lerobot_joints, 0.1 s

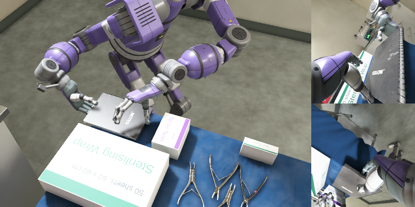R joints -23 6 84 119 109 -93 107, 144 -441 9, 91 41 0, 0 0 -100, 33, tips 15 23 124, 21 71 126, 4 71 125, -12 72 122. L joints 104 -16 -91 87 57 -27 -9, 303 -398 42, 23 -55 -80, 43 79 -42, 96, tips 14 13 123, 21 -106 124, 4 -106 125, -13 -107 122. Torso joints 376. Camera 837 -784 870, -48 45 -75, 69 73 -1
{"right_j1.pos": -23.4, "right_j2.pos": 6.1, "right_j3.pos": 83.9, "right_j4.pos": 118.6, "right_j5.pos": 109.2, "right_j6.pos": -92.7, "right_j7.pos": 106.9, "right_grip.pos": 35, "right_thumb_x.pos": 15.0, "right_thumb_y.pos": 23.0, "right_thumb_z.pos": 124.0, "right_index_x.pos": 21.0, "right_index_y.pos": 71.5, "right_index_z.pos": 125.6, "right_middle_x.pos": 4.1, "right_middle_y.pos": 71.2, "right_middle_z.pos": 124.8, "right_ring_x.pos": -12.4, "right_ring_y.pos": 72.2, "right_ring_z.pos": 121.7, "left_j1.pos": 103.9, "left_j2.pos": -16.5, "left_j3.pos": -91.1, "left_j4.pos": 86.8, "left_j5.pos": 56.9, "left_j6.pos": -26.6, "left_j7.pos": -8.7, "left_grip.pos": 100, "left_thumb_x.pos": 14.0, "left_thumb_y.pos": 13.0, "left_thumb_z.pos": 122.7, "left_index_x.pos": 21.1, "left_index_y.pos": -105.7, "left_index_z.pos": 124.2, "left_middle_x.pos": 4.0, "left_middle_y.pos": -106.2, "left_middle_z.pos": 125.3, "left_ring_x.pos": -12.6, "left_ring_y.pos": -106.9, "left_ring_z.pos": 121.5, "t1.pos": 375.7}

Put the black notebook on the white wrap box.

{"right_j1.pos": -23.3, "right_j2.pos": 6.0, "right_j3.pos": 83.7, "right_j4.pos": 118.9, "right_j5.pos": 109.1, "right_j6.pos": -92.5, "right_j7.pos": 107.1, "right_grip.pos": 35, "right_thumb_x.pos": 15.1, "right_thumb_y.pos": 22.7, "right_thumb_z.pos": 124.0, "right_index_x.pos": 20.9, "right_index_y.pos": 71.3, "right_index_z.pos": 124.9, "right_middle_x.pos": 4.1, "right_middle_y.pos": 71.4, "right_middle_z.pos": 124.9, "right_ring_x.pos": -12.5, "right_ring_y.pos": 72.2, "right_ring_z.pos": 121.8, "left_j1.pos": 103.1, "left_j2.pos": -17.2, "left_j3.pos": -90.9, "left_j4.pos": 86.9, "left_j5.pos": 55.4, "left_j6.pos": -27.3, "left_j7.pos": -7.7, "left_grip.pos": 100, "left_thumb_x.pos": 15.0, "left_thumb_y.pos": 12.0, "left_thumb_z.pos": 123.1, "left_index_x.pos": 21.1, "left_index_y.pos": -105.6, "left_index_z.pos": 124.2, "left_middle_x.pos": 3.9, "left_middle_y.pos": -106.2, "left_middle_z.pos": 125.3, "left_ring_x.pos": -12.6, "left_ring_y.pos": -106.9, "left_ring_z.pos": 121.5, "t1.pos": 375.7}
